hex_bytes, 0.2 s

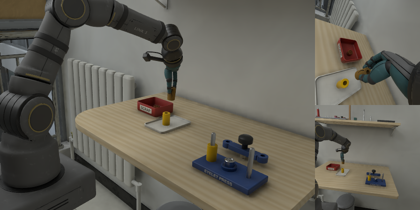R 53 277 1011, 0 100 -1, 23 1 97, 18, tips 13 22 105, 18 51 105, 4 54 106. Base. Camera 1255, 1 32 95, 100 -2 0

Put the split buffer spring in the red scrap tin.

9719FD8527F780F72CF57800800800800800800800800800800800800
